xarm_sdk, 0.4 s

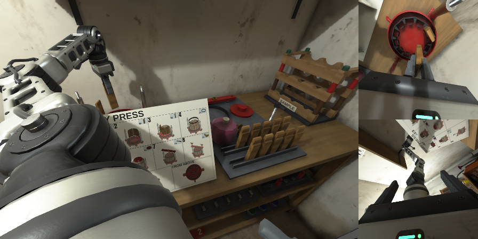R 168 60 274, -25 96 11, -50 -3 -86, 110. L 151 739 223, 3 0 -100, -14 99 0, 15. Base. Head 57 38. Camera 87 73 522, 43 66 -61, 84 -54 0
right.set_servo_cartesian([167.7, 59.8, 273.9, -82.8, 29.6, 18.0])
right.set_gripper_position(850)
left.set_servo_cartesian([150.6, 738.8, 222.7, 180.0, 1.6, -171.9])
left.set_gripper_position(116)
base.move(0.0, 0.0, 0.0)
head.move(57.2, 37.9)

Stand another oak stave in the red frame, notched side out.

right.set_servo_cartesian([167.9, 59.9, 273.8, -82.8, 29.6, 18.0])
left.set_servo_cartesian([121.1, 777.4, 181.7, 178.4, 0.0, -154.8])
left.set_gripper_position(0)
base.move(-0.1, 0.0, 0.0)
head.move(57.2, 37.8)
